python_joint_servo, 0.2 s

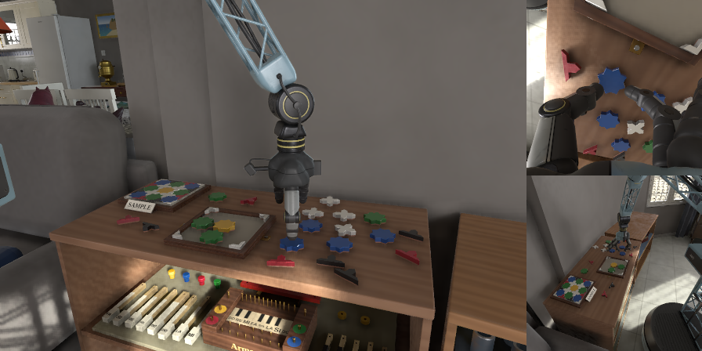R joints 36 52 -20 103 32 31 -75, 477 -511 56, 0 0 -100, 100 -3 0, 33, tips 0 -29 176, 30 124 157, 0 27 178, -30 124 157. Torso joints 511. Base. Camera -278 -477 422, 95 4 -31, 3 -100 -4
arm.servo_j([0.623, 0.908, -0.350, 1.797, 0.565, 0.535, -1.310])
arm.gripper.move(0.033)
arm.move_thumb(0.000, -0.029, 0.176)
arm.move_index(0.030, 0.124, 0.157)
arm.move_middle(0.000, 0.027, 0.178)
arm.move_ring(-0.030, 0.124, 0.157)
torso.move(0.511)
base.move(0.000, 0.000, 0.000)

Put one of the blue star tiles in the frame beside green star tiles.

arm.servo_j([0.631, 0.930, -0.337, 1.793, 0.576, 0.515, -1.308])
arm.move_thumb(0.000, -0.030, 0.176)
arm.move_index(0.030, 0.125, 0.157)
arm.move_ring(-0.030, 0.125, 0.157)
